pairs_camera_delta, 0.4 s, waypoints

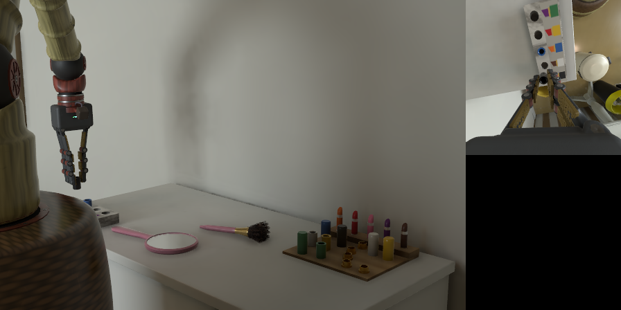R -391 50 1628, 2 98 20, -82 13 -55, 18. Base. Camera 477, -1 -98 -21

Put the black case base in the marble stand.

position x=-20 y=+19 z=+17 rotation rx=+0.4 ry=-0.1 rz=+0.4 grip=-9 | base forward=+0 left=+1 turn_left=+0.0
